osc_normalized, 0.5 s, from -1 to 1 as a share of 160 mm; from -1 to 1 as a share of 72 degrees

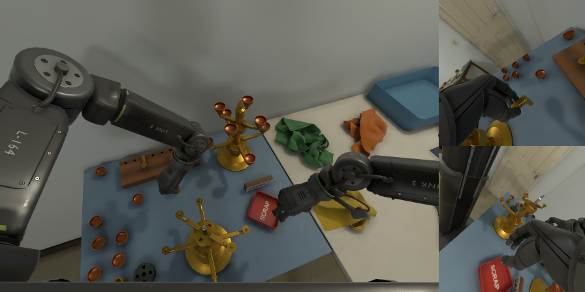R 293 -182 182, 0 0 -100, -26 97 0, 20, tips 13 23 105, 20 56 105, 5 56 106, -8 34 55, -18 33 50. L 395 147 137, 0 0 -100, 65 -76 0, 7, tips 12 -28 104, 20 -48 106, 5 -49 105, -9 -35 47, -18 -35 43. Base. Head 0 54. Camera 127 -2 730, 58 0 -81, 0 -100 0

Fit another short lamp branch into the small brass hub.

[0.000, 0.000, 0.000, 0.000, 0.000, 0.000, 0.49, 0.000, 0.000, 0.000, 0.000, 0.000, 0.000, 0.000, 0.000, 0.000, 0.000, 0.000, 0.000, 0.000, 0.000, 0.000, -0.127, -0.174, 0.112, -0.002, 0.000, 0.507, 1.00, 0.000, 0.000, 0.000, 0.000, 0.000, 0.000, 0.000, 0.000, 0.000, 0.000, 0.000, 0.000, 0.000, 0.000, 0.000, 0.000, 0.000, 0.000, 0.000, 0.000]
